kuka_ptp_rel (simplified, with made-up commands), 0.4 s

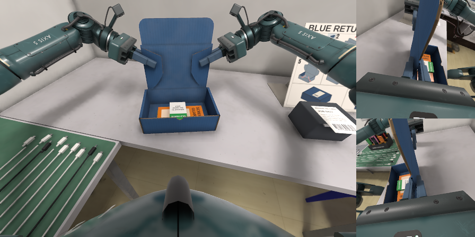R joints 94 35 -84 63 -33 74 -69, 570 -83 178, -8 89 -45, 100 8 -3, 7. L joints 91 39 -79 71 -38 70 -64, 559 84 178, -3 -89 -46, -100 3 2, 13. Torso joints 233. Base. Head 0 45. Camera 111 0 363, 71 0 -71, 0 -100 0

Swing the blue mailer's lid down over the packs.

R: PTP_REL {A1 -0.18, A2 0.03, A3 -0.03, A4 0.05, A5 -0.02, A6 -0.10, A7 -0.15}
R: GRIP(0.1)
L: PTP_REL {A1 0.44, A2 4.00, A3 -1.32, A4 4.76, A5 0.64, A6 -2.28, A7 1.34}
L: GRIP(45.6)
SET_torso({t1 1.7})
